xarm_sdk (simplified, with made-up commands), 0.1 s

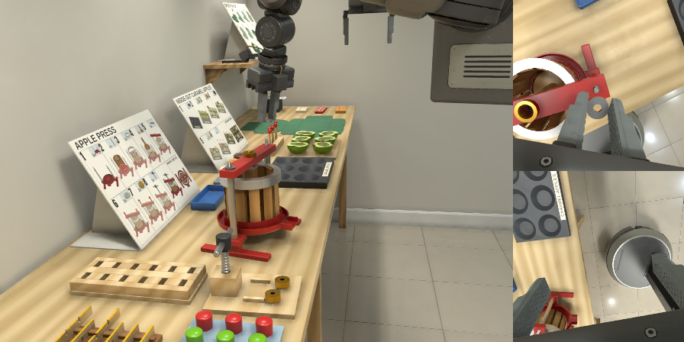R 421 -361 441, 0 0 -100, -92 -40 0, 110. L 552 13 283, 20 -8 -98, -39 -92 0, 23. Base. Camera -46 1069 511, 49 -82 -29, -86 -50 -5
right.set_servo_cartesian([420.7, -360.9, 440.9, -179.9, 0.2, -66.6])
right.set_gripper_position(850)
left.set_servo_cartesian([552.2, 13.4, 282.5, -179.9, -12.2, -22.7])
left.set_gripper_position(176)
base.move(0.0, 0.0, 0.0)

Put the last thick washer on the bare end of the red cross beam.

right.set_servo_cartesian([420.1, -359.6, 441.6, -179.9, 0.1, -66.6])
left.set_servo_cartesian([551.8, 14.3, 268.3, -179.9, -12.6, -22.7])
left.set_gripper_position(0)
